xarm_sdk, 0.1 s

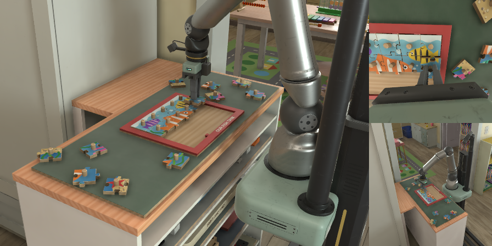R 410 -78 56, 0 -1 -100, 11 -99 1, 11. Base. Camera -223 1082 643, 44 -77 -46, -86 -51 3
arm.set_servo_cartesian([409.6, -78.1, 56.3, 179.6, 0.2, 6.5])
arm.set_gripper_position(84)
base.move(0.0, 0.0, 0.0)

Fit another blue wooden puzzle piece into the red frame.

arm.set_servo_cartesian([409.6, -78.4, 53.8, 179.7, 0.2, 6.3])
arm.set_gripper_position(0)
base.move(0.0, -0.1, 0.0)
